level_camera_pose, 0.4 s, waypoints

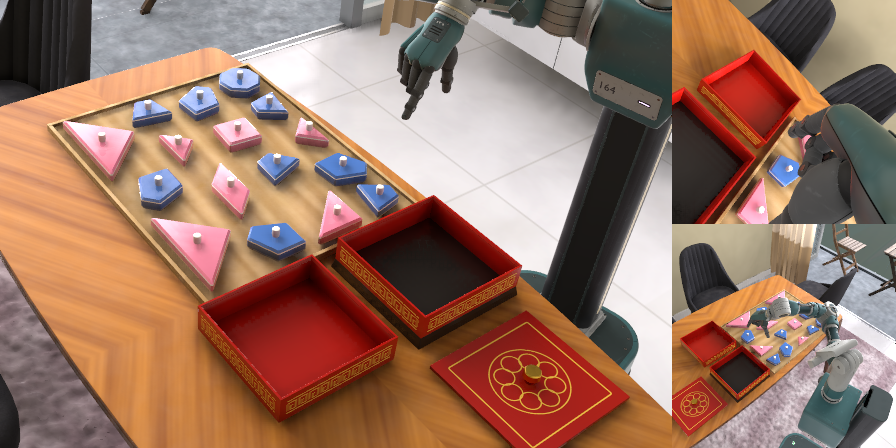R 231 842 1327, 0 100 0, -63 0 -77, 72, tips 15 -12 123, 16 105 124, 6 44 74, -10 40 67, -21 39 60. Base. Camera 1909, 6 65 76, 100 -9 0
R558710582500600500437500423072t500500500i500500500m500500500r500500500l500500500 B500500500

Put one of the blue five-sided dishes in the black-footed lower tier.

B541425524
